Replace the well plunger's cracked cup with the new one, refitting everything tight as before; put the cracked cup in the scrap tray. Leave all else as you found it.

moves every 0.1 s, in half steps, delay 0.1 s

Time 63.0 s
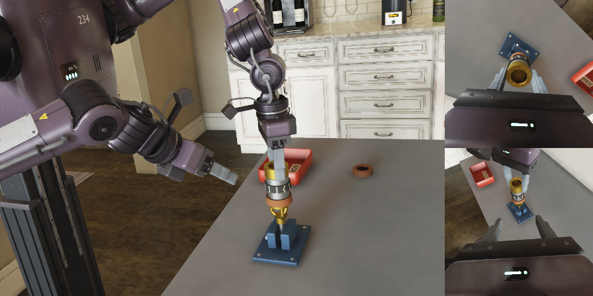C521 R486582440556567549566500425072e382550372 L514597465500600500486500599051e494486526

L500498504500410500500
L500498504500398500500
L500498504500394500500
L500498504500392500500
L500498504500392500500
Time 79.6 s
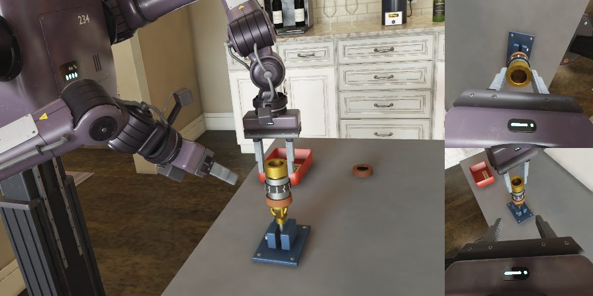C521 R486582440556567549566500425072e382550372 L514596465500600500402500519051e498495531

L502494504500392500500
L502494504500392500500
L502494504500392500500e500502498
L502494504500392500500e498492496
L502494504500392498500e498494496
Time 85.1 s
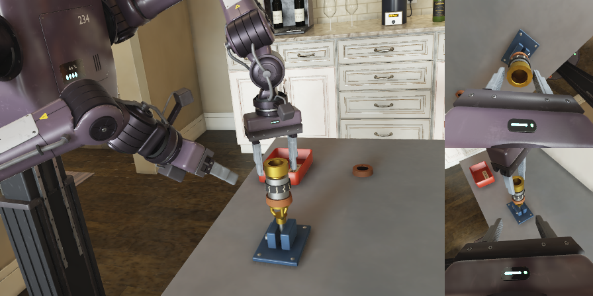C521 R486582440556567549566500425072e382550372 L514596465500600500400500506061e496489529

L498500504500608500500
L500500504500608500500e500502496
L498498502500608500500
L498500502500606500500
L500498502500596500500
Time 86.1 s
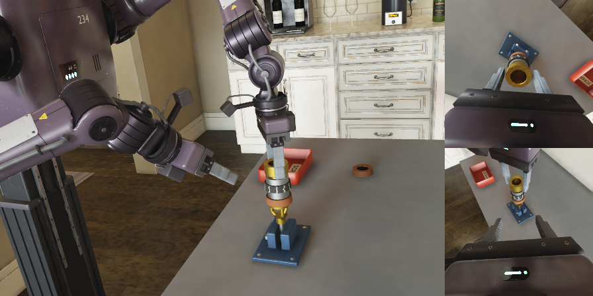C521 R486582440556567549566500425072e382550372 L514596465500600500490500599061e493484526

hold
L498498502
hold
hold
hold
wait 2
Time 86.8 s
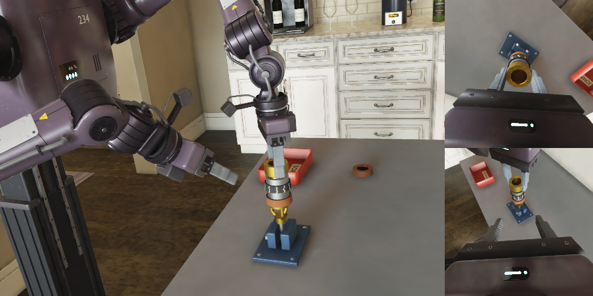C521 R486582440556567549566500425072e382550372 L514596465500600500490500600050e493484526

L498496504500466500500
L498496504500430500500
L500496504500410500500
L500494504500398500500
L500494504500392500500
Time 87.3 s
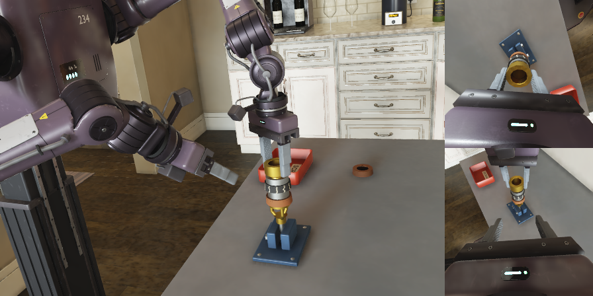C521 R486582440556567549566500425072e382550372 L514596465500600500432500573050e496489529

L500494502500392500500
L500492502500392500500
L500492502500392500500
L502492502500392500500
L502492504500392500500
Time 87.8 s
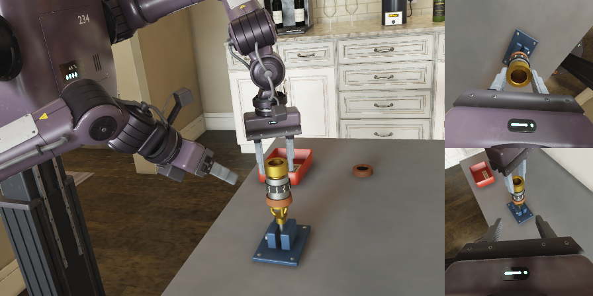C521 R486582440556567549566500425072e382550372 L514596465500600500402500478050e499497532

L502492504500392500500
L502492504500390500500e500504496
L502492504500390500500e498494496
L502492504500392500500e498496494
L502492504500392500500e500502496
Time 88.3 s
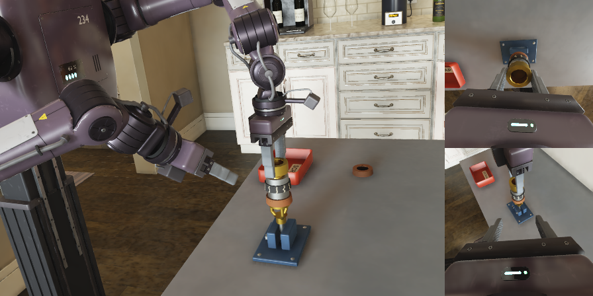C521 R486582440556567549566500425072e382550372 L514596465500600500460500408050e499500533

L502492504500392500500e500500498
L502492506500392500500e498496494
L502492506500392500500e498494496
L502492506500392500500e500500498
L502492506500392500500e498494494
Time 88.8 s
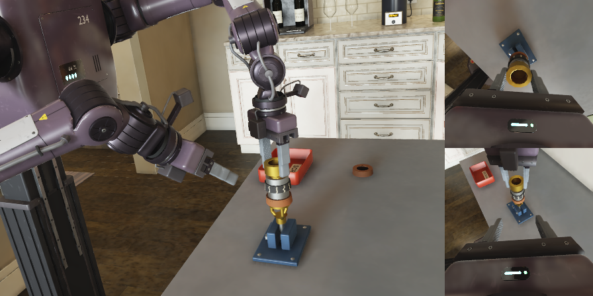C521 R486582440556567549566500425072e382550372 L514596465500600500559500419050e499500533

L502492506500392500500e500502496
L500492506500392500500e498496494
L500492506500390500500e500500498
L500492506500390500500e500500498
L500492506500392500500e500502498
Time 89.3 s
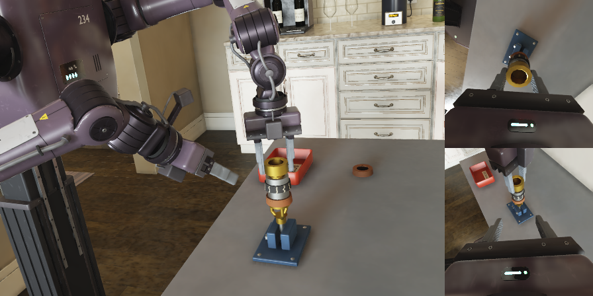C521 R486582440556567549566500425072e382550372 L514596465500600500598500521050e499500533

L500492506500392500500e498496494
L500492506500392500500e498498494
L498492506500396500500e502512500
L498492506500406500500e504522502
L498492504500422500500e502516498
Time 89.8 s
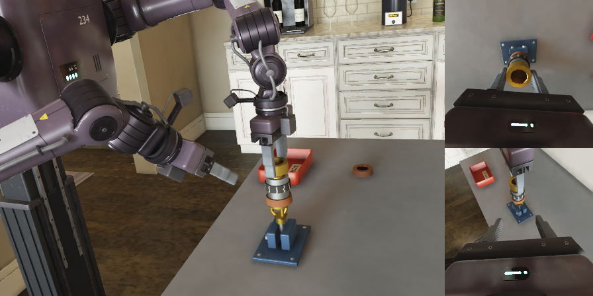C521 R486582440556567549566500425072e382550372 L514595465500600500543500590050e500502534

L498492504500454500500e500506496
L498492504500484500500
hold
hold
L498494504500504500511
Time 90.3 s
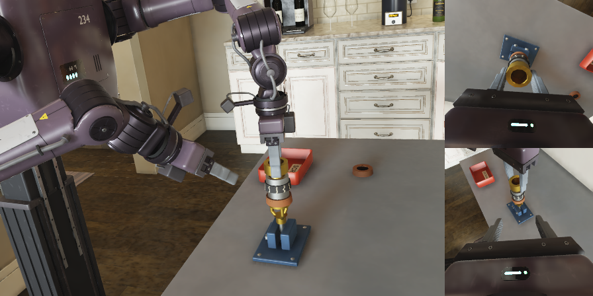C521 R486582440556567549566500425072e382550372 L514595465500600500515500599050e500504534

L498498504
hold
hold
hold
L498500502500508500500
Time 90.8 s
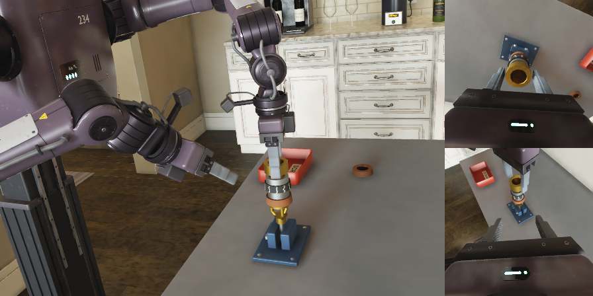C521 R486582440556567549566500425072e382550372 L514595465500600500516500599061e500504534

L498500502500534500500
L498498502500562500500
L498498502500586500500e496480492
L498498504500602500500
L498498504500608500500
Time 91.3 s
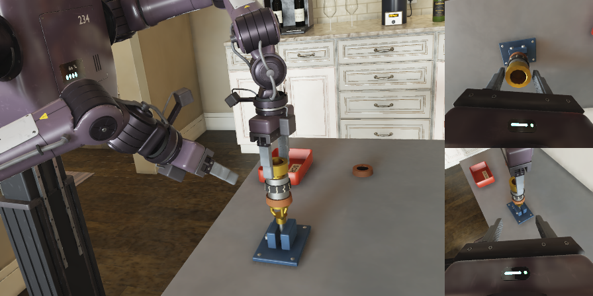C521 R486582440556567549566500425072e382550372 L514595465500600500565500576061e499501533

L498498502500608500500e493474486
L498498502500608500500
L498498502500608500500
L498498502500608500500e491474483
L500498504500608500500
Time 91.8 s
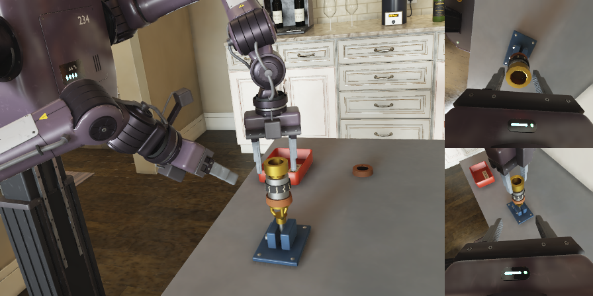C521 R486582440556567549566500425072e382550372 L514595465500600500596500472061e497493530

L500498504500608500500
L498498502500608500500
L498498502500606500500e500500496
L500498502498606500500
L500500504500608500500e500504498
